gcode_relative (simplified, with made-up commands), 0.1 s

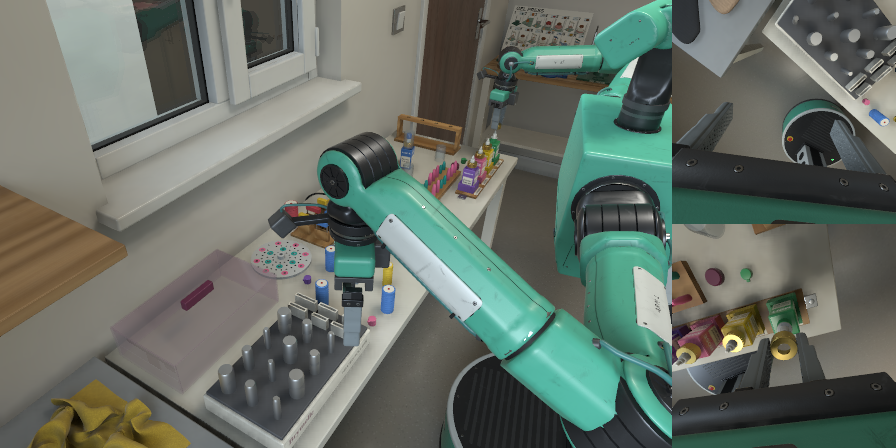R 331 -595 147, 1 1 -100, -28 -96 -2, 28. L 420 555 315, 1 2 -100, 35 -94 -1, 110. Base. Camera 255 1016 783, 31 -77 -56, -93 -38 0

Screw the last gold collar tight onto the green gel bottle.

T1 G91 G1 X-0.1 Y0.3 Z-4.5 A0.0 B0.0 C0.0 S17.6
